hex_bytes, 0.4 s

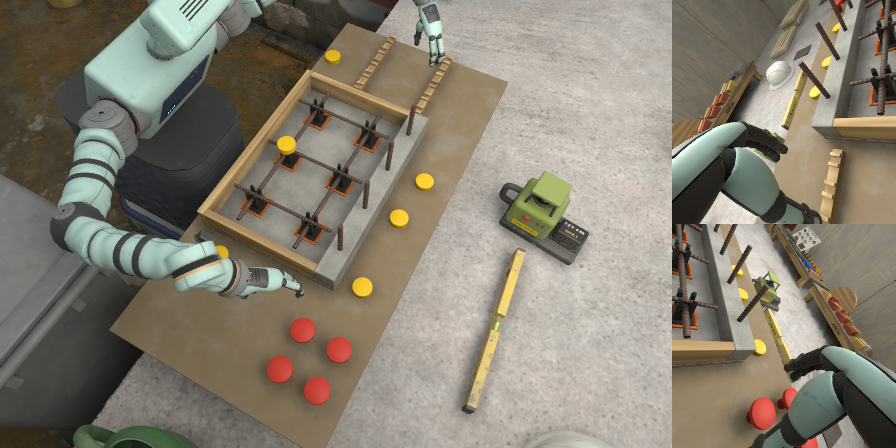R -120 855 312, -1 100 0, 99 1 11, 81, tips 13 -11 103, 18 90 104, 3 89 106. L 224 855 945, 0 100 1, -44 -1 90, 66, tips 13 0 105, 18 -79 105, 4 -79 105. Base. Camera 1217, 0 88 47, 100 0 0

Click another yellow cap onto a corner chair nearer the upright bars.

8008008008008008000008008008008008008008008008009139C28AB8008008002D0800800800800800800800800800800800800
